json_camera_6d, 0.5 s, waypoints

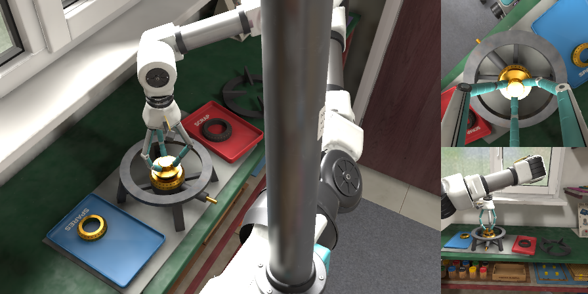R -135 37 1122, -2 68 73, -98 -15 12, 31, tips 0 -20 199, 21 12 199, -18 10 199. Base. Camera 966, 2 -68 -73
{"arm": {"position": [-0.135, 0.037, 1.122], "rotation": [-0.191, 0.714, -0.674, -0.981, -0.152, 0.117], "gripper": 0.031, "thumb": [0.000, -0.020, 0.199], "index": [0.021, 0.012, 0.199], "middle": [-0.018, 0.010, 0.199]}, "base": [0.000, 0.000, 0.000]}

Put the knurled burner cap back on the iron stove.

{"arm": {"position": [-0.136, 0.043, 1.134], "rotation": [-0.059, 0.726, -0.685, -0.998, -0.055, 0.027], "gripper": 0.016, "thumb": [0.000, -0.005, 0.194], "index": [-0.003, -0.002, 0.190], "middle": [0.006, -0.002, 0.190]}, "base": [0.000, 0.001, 0.000]}
